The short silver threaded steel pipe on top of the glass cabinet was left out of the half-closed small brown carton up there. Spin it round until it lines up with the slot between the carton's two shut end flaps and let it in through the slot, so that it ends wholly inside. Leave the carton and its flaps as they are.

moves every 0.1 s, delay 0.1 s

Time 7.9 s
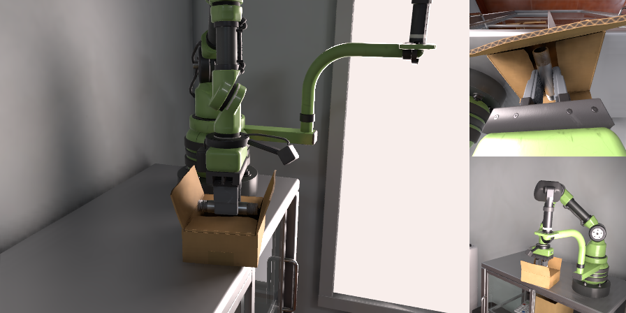C516 R500571427500600500486500401020

R500500500500499500514
hold
hold
hold
R500499500500500500511
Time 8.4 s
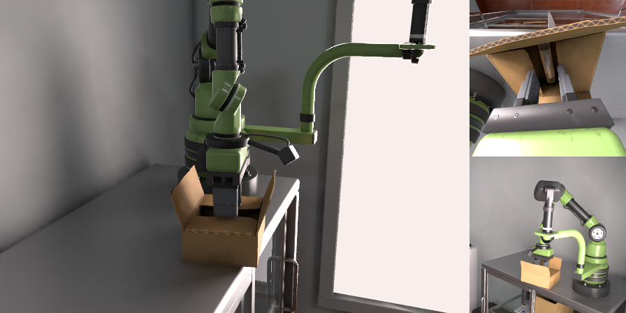C516 R500571427500600500486500401034

R500491500
R500479500500500500519
R500464500
R500452500500500500521
R500445500
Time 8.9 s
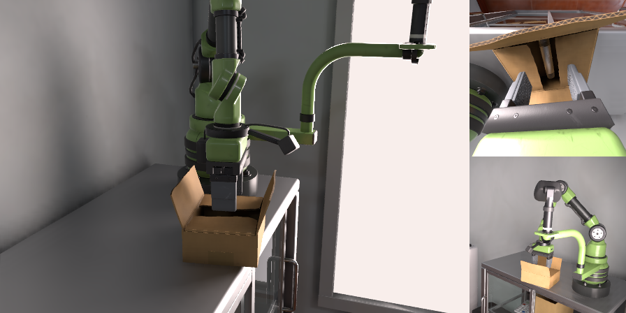C516 R500563427500600500486500401074

R500443500500500500510
R500450500
R500461501
R500476500
R500488500
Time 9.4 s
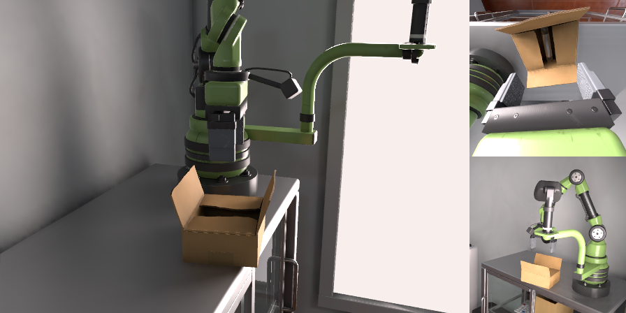C516 R500543427500600499486499401094

hold
hold
hold
hold
hold
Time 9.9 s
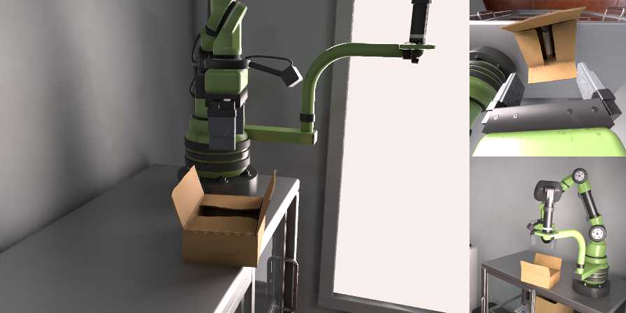C516 R500541427500600500486500401094

hold
hold
hold
hold
hold
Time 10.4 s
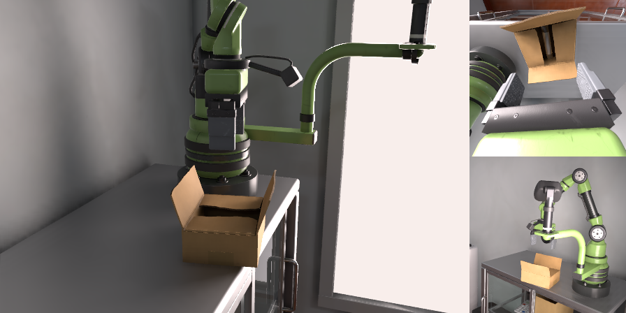C516 R500541427500600500486500401094

done
